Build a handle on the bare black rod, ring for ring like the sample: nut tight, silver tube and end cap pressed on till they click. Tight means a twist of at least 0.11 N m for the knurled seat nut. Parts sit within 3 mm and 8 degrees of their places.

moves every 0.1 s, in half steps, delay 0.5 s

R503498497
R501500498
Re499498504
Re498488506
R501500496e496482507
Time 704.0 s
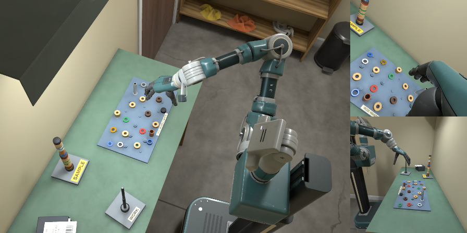C559 R510772434500600500402500522096t515488623i521606624m504606625r487607622l472604602e611712457

Re495478509
Re494476508
Re494474508
R503500497e492474509
Re492474509
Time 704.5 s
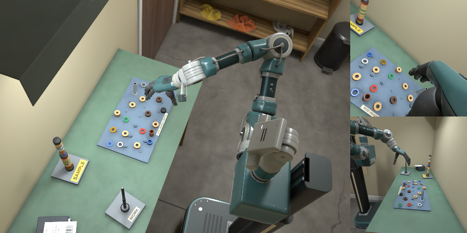C559 R510772434500600500402500522096t515488623i521606624m504606625r487607622l472604602e611711458

Re492478509
Re494484508
R503498497
Re500498503
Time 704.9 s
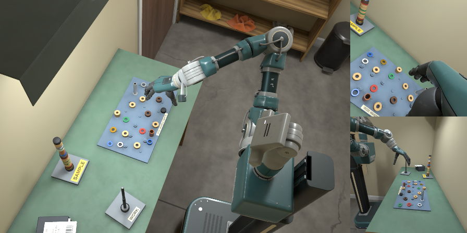C559 R509772434500600500402500522096t515488623i521606624m504606625r487607622l472604602e609705459

hold
hold
hold
hold
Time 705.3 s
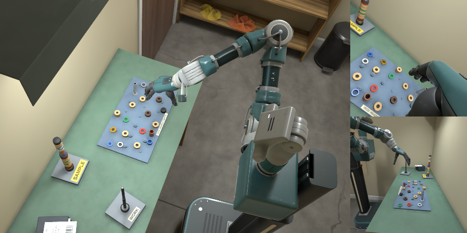C559 R510772434500600500402500522096t515488623i521606624m504606625r487607622l472604602e607700460

hold
Ri499500500m500491500r500498500
Ri497500500m500470494r500475500l501490505
Ri495500500m501447474r501445484l504460505
